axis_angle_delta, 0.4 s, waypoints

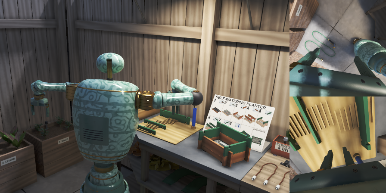R 488 -359 123, -1 -1 -100, 88 -48 -1, 32. L 174 574 100, 0 0 -100, 0 -100 0, 110. Base. Camera -1385 -631 813, 92 25 -29, 27 -96 3

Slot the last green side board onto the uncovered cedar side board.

right position: 14.1 2.5 -3.2; rotation: -0.02 -0.10 0.99 4.5
left position: 0.0 0.0 0.0
base: 0.0 0.0 0.0
